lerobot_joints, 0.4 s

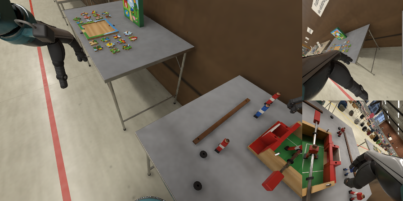R joints 76 62 -65 38 118 -88 -111, 504 -541 128, 16 -3 -99, 17 99 0, 34, tips 15 22 124, 21 71 125, 4 71 125. L joints 86 59 -49 131 71 -103 61, 448 244 319, -3 0 -100, -100 0 3, 96, tips 15 12 123, 21 -106 124, 4 -106 125. Torso joints 267. Base. Camera 161 6 556, 63 5 -77, 8 -100 0
{"right_j1.pos": 76.4, "right_j2.pos": 62.3, "right_j3.pos": -64.5, "right_j4.pos": 38.4, "right_j5.pos": 117.6, "right_j6.pos": -88.4, "right_j7.pos": -111.3, "right_grip.pos": 35, "right_thumb_x.pos": 15.0, "right_thumb_y.pos": 22.3, "right_thumb_z.pos": 124.4, "right_index_x.pos": 21.3, "right_index_y.pos": 70.9, "right_index_z.pos": 125.3, "right_middle_x.pos": 3.8, "right_middle_y.pos": 71.1, "right_middle_z.pos": 125.2, "left_j1.pos": 86.3, "left_j2.pos": 58.6, "left_j3.pos": -48.8, "left_j4.pos": 131.0, "left_j5.pos": 70.6, "left_j6.pos": -102.8, "left_j7.pos": 61.4, "left_grip.pos": 100, "left_thumb_x.pos": 15.2, "left_thumb_y.pos": 12.0, "left_thumb_z.pos": 123.1, "left_index_x.pos": 21.2, "left_index_y.pos": -105.7, "left_index_z.pos": 124.2, "left_middle_x.pos": 4.1, "left_middle_y.pos": -106.2, "left_middle_z.pos": 125.3, "t1.pos": 266.5, "forward.pos": 0.0, "left.pos": 0.0, "turn_left.pos": 0.0}

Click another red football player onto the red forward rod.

{"right_j1.pos": 75.5, "right_j2.pos": 62.2, "right_j3.pos": -67.4, "right_j4.pos": 44.8, "right_j5.pos": 116.9, "right_j6.pos": -61.3, "right_j7.pos": -89.8, "right_grip.pos": 35, "right_thumb_x.pos": 14.9, "right_thumb_y.pos": 22.4, "right_thumb_z.pos": 124.4, "right_index_x.pos": 21.7, "right_index_y.pos": 70.5, "right_index_z.pos": 125.4, "right_middle_x.pos": 3.8, "right_middle_y.pos": 70.7, "right_middle_z.pos": 125.1, "left_j1.pos": 86.2, "left_j2.pos": 58.7, "left_j3.pos": -48.8, "left_j4.pos": 131.1, "left_j5.pos": 70.6, "left_j6.pos": -102.8, "left_j7.pos": 61.4, "left_grip.pos": 100, "left_thumb_x.pos": 15.2, "left_thumb_y.pos": 12.0, "left_thumb_z.pos": 123.1, "left_index_x.pos": 21.2, "left_index_y.pos": -105.7, "left_index_z.pos": 124.2, "left_middle_x.pos": 4.1, "left_middle_y.pos": -106.2, "left_middle_z.pos": 125.3, "t1.pos": 266.5, "forward.pos": 0.0, "left.pos": 0.0, "turn_left.pos": 0.0}
